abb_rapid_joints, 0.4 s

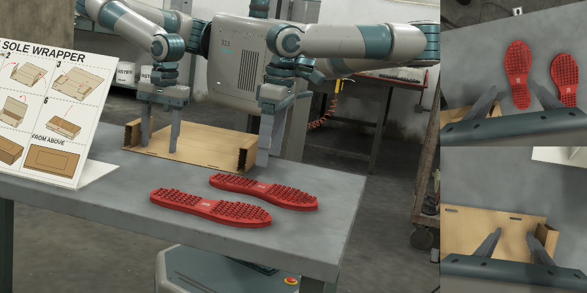R joints 104 8 -104 100 -78 76 70, 533 60 835, 0 0 -100, 31 -95 0, 70. L joints 123 61 -120 106 -76 85 -33, 553 410 908, 0 0 -100, 96 28 0, 95. Torso joints 561. Base. Camera 1651 1059 1278, -78 -56 -27, -60 79 12
T_ROB_R: MoveAbsJ [104.0,8.2,-104.5,99.6,-78.0,75.6,69.8], vmax, fine, tool0;
T_ROB_R: g_MoveTo 69.6;
T_ROB_L: MoveAbsJ [122.6,61.3,-119.6,106.1,-75.7,85.4,-33.5], vmax, fine, tool0;
T_ROB_L: g_MoveTo 95.3;
Set_torso [560.8];
Set_base [0.0,0.0,0.0];

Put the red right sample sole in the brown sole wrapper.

T_ROB_R: MoveAbsJ [103.7,7.3,-104.6,101.1,-78.7,75.0,71.2], vmax, fine, tool0;
T_ROB_R: g_MoveTo 69.9;
Set_base [9.8,1.6,-1.0];
